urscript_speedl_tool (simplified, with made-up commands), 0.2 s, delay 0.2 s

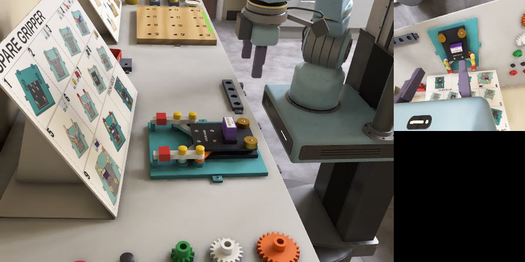R 124 298 652, 0 100 0, 12 0 -99, 72. Camera 1337, 4 55 83, 100 -7 0

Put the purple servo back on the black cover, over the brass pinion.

halt
